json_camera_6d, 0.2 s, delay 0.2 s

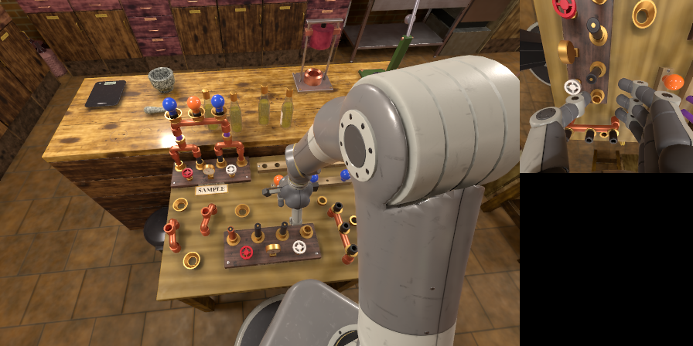R 108 125 815, 0 58 82, -10 -81 57, 44, tips 0 -40 178, 30 28 178, 0 28 178, -30 28 178. Base. Head 32 55. Camera 922, 0 -57 -82
{"arm": {"position": [0.108, 0.125, 0.815], "rotation": [-0.995, 0.082, -0.060, -0.102, -0.814, 0.572], "gripper": 0.044, "thumb": [0.000, -0.040, 0.178], "index": [0.030, 0.028, 0.178], "middle": [0.000, 0.028, 0.178], "ring": [-0.030, 0.028, 0.178]}, "base": [0.000, 0.000, 0.000], "head": [0.563, 0.965]}

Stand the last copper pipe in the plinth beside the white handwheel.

{"arm": {"position": [0.163, 0.056, 0.865], "rotation": [-0.995, 0.078, -0.055, -0.095, -0.825, 0.557], "gripper": 0.036, "thumb": [0.000, -0.031, 0.176], "index": [0.030, 0.029, 0.178], "middle": [0.000, 0.028, 0.178], "ring": [-0.030, 0.029, 0.178]}, "base": [0.000, 0.000, 0.000], "head": [0.561, 0.965]}
